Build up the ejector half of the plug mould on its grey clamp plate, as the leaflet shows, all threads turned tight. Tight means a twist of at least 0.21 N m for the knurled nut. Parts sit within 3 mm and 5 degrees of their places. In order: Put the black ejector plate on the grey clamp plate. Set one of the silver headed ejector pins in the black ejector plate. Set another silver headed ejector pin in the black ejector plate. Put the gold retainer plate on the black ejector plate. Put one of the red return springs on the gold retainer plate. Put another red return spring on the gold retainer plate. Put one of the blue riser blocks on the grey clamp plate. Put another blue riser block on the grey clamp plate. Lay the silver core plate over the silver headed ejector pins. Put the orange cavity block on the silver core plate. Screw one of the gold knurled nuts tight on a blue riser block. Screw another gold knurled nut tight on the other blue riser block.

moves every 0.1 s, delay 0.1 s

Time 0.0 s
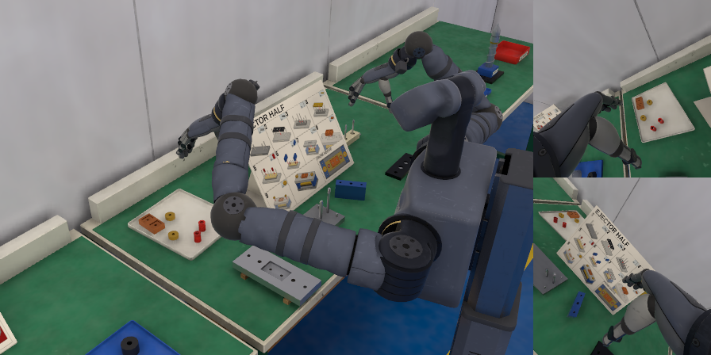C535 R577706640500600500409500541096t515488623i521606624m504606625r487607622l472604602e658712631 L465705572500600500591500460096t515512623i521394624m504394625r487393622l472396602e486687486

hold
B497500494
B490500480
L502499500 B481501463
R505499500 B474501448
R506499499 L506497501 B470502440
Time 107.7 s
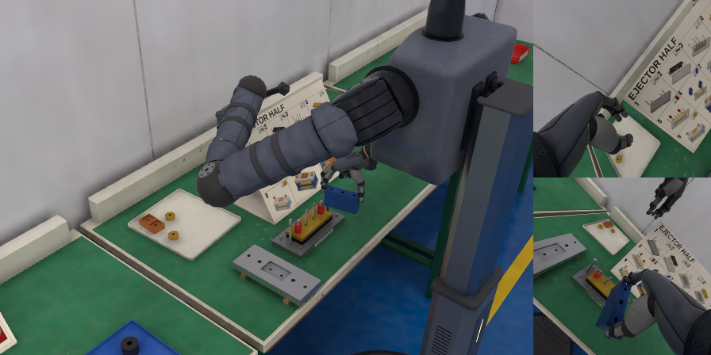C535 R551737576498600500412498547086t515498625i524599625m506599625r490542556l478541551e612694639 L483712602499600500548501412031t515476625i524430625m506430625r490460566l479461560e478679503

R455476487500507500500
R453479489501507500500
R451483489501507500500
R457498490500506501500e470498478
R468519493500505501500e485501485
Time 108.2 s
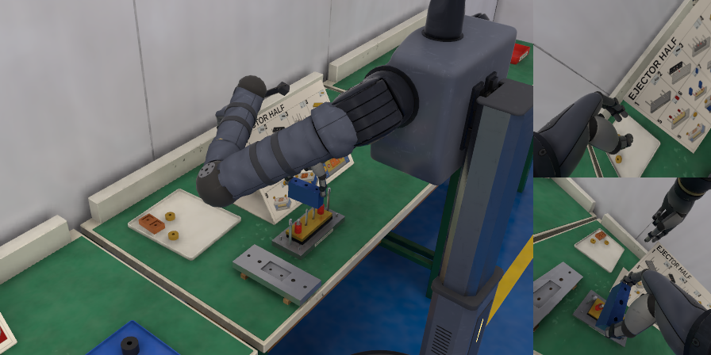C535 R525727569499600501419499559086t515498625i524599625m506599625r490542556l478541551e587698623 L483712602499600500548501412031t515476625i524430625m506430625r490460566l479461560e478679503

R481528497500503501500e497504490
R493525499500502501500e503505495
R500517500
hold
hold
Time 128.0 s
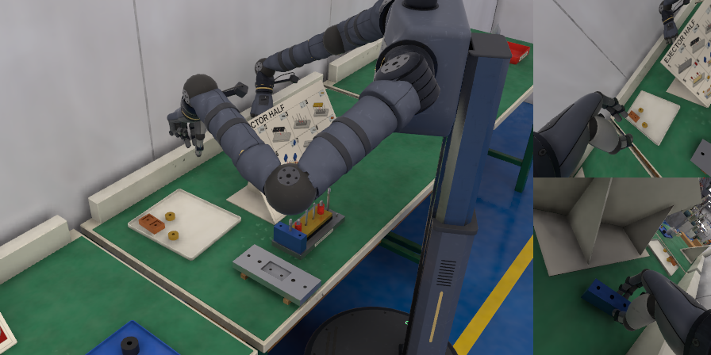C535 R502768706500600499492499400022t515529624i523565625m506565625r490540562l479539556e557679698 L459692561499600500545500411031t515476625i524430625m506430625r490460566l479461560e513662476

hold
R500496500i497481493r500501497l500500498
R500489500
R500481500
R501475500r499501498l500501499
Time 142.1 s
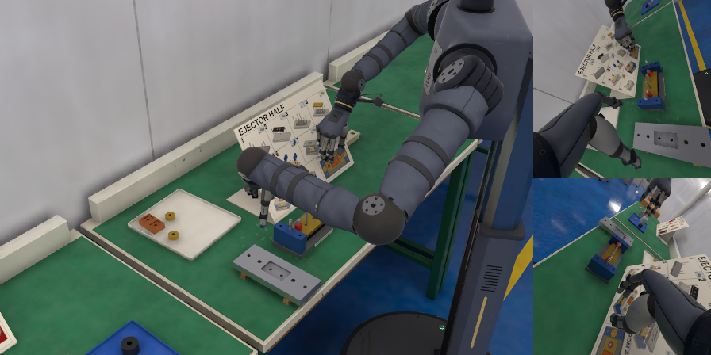C535 R554746640501600498437499422039t515520624i524574626m506574625r490540566l478539560e621665709 L502727543499600501485501401096t515512623i524398626m506393626r490460566l479461560e552672466

R510497527 L509533493500518500500
R506499515 L507536493500518500500
R502500506 L506539494500518500500
L505542496499517500500e492513519
L503544497499517500500e491513523
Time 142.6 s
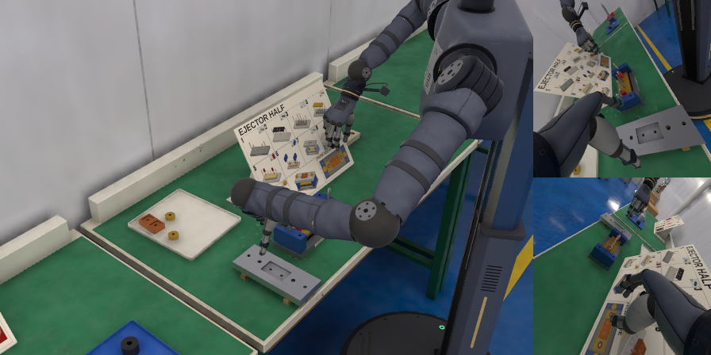C535 R559744652500600499437499423039t515520624i524574626m506574625r490540566l478539560e626654712 L506746539500600501452501412096t515512623i524398626m506393626r490460566l479461560e551679472

L501539498500513501500
L502529499
L501517500
R500499499 L500507500500500500500
hold
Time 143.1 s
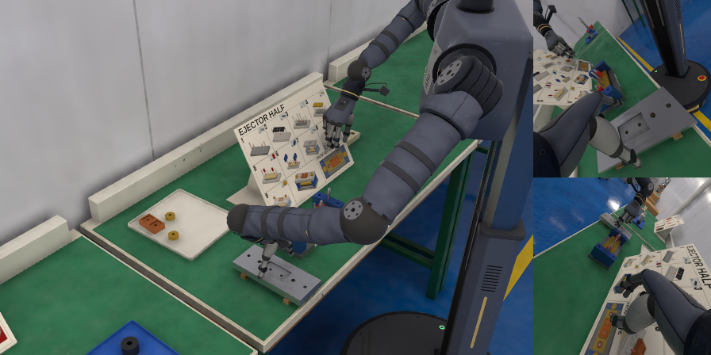C535 R558744652500600499437499423039t515520624i524574626m506574625r490540566l478539560e626654712 L508764538500600501438501422096t515512623i524398626m506393626r490460566l479461560e549685481

hold
hold
hold
L500507499
L501515498
L501517499
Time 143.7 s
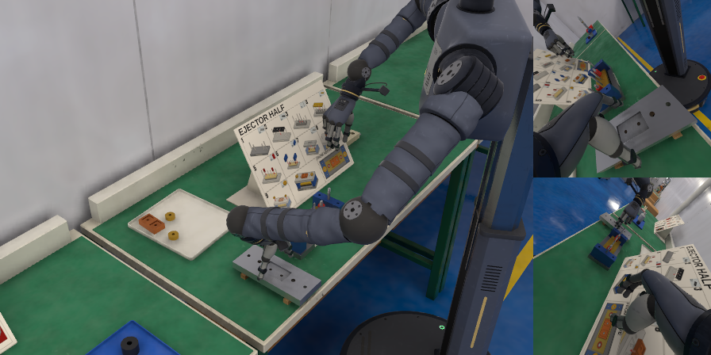C535 R558744652500600499437499423039t515520624i524574626m506574625r490540566l478539560e626654712 L507766538500600501437501422096t515512623i524398626m506393626r490460566l479461560e549686482

L500513500
L500507500
hold
Li500495499
Li500494498
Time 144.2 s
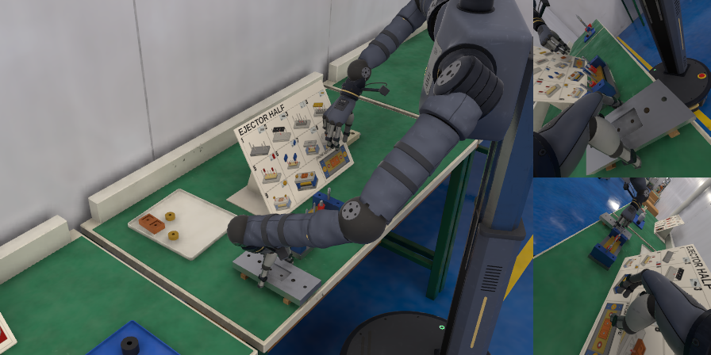C535 R558744652500600499437499423039t515520624i524574626m506574625r490540566l478539560e626654712 L508771538500600501437501422096t515512623i524398625m506393626r490460566l479461560e549688485

R500500500 Lt500492501i500502500m500505500
Lt500484501i500514501m500512500
Li500515501m500511500
Lt500493500i500506500m500511499
Lt500492501i500504501m500503500
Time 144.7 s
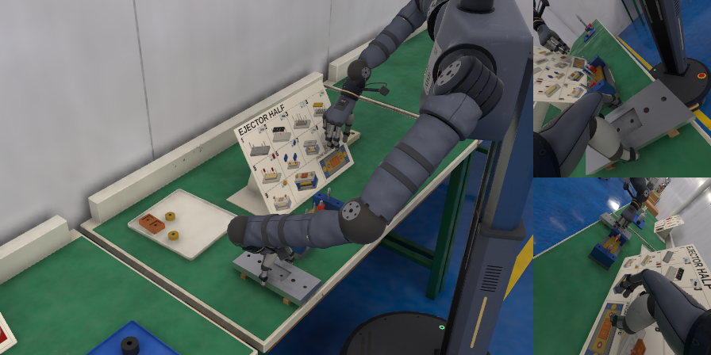C535 R558744652500600499437499423039t515520624i524574626m506574625r490540566l478539560e626654712 L508772538500600501437501422086t515502624i524402625m506401625r490460566l479461560e549688485

Lt501477501i499511502m500509500r500500498l500500498
Lt502462498i499519502m500517500r500500497
Lt502459497i499521502m500519499r500500497l501500497
Lt502458496i499523502m500521499r500500497
Lr500500497l501499497
Li499523501r500500497
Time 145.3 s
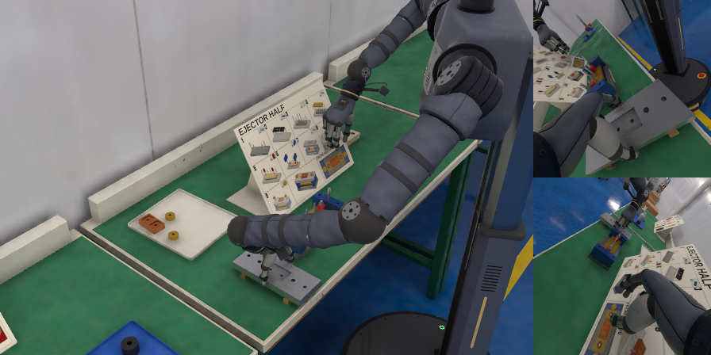C535 R558744652500600499437499423039t515520624i524574626m506574625r490540566l478539560e626654712 L508771538500600501438501422084t515501624i524402625m507402625r490460562l479461556e549688485

Lr500500497l500500498
Lr500500497l500500498
L501498500
L501489500r500499498l500499498
L501478501500498500500
